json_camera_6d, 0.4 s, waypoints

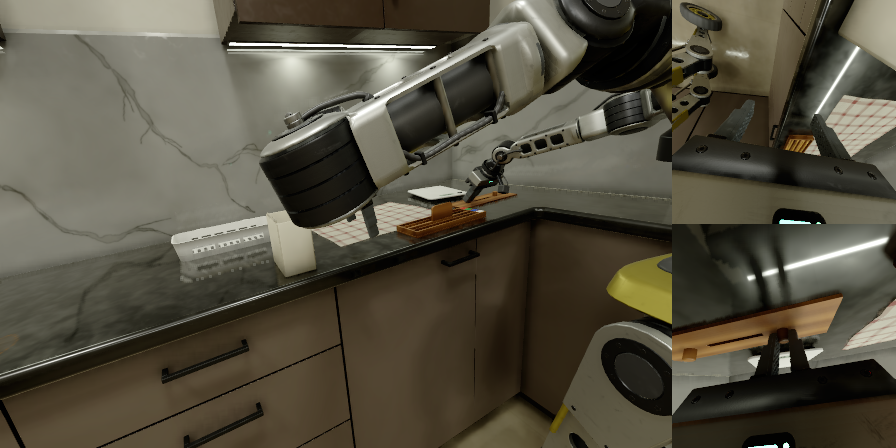R 478 -94 1108, -20 60 77, -89 22 -40, 14. L 53 -3 647, 30 80 52, -46 -36 81, 79. Camera 1139, -11 -96 -27
{"right": {"position": [0.478, -0.094, 1.108], "rotation": [0.410, 0.767, -0.493, -0.890, 0.217, -0.402], "gripper": 0.014}, "left": {"position": [0.053, -0.003, 0.647], "rotation": [-0.837, 0.481, -0.261, -0.460, -0.359, 0.812], "gripper": 0.079}}

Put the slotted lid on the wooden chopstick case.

{"right": {"position": [0.444, -0.135, 1.065], "rotation": [0.415, 0.764, -0.495, -0.894, 0.240, -0.379], "gripper": 0.000}, "left": {"position": [0.053, -0.002, 0.647], "rotation": [-0.837, 0.481, -0.261, -0.460, -0.359, 0.812], "gripper": 0.079}}
